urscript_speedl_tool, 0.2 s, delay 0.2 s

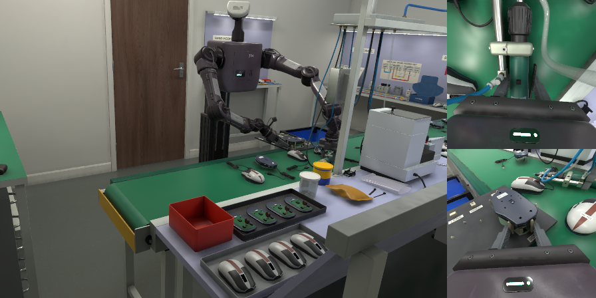R 407 614 2002, 87 49 -2, -2 -1 -100, 49. L 589 627 1755, -2 100 -3, 79 0 -62, 46. Base. Camera 642, 2 32 95, 100 -6 0

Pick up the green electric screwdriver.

speedl(in_tool([0.000, 0.000, 0.000, 0.00, 0.00, 0.00]), a=5) # right
rq_move(163) # right
speedl(in_tool([0.000, 0.000, -0.010, 0.00, 0.00, 0.00]), a=5) # left
rq_move(154) # left
set_base([0.000, 0.000, 0.00])
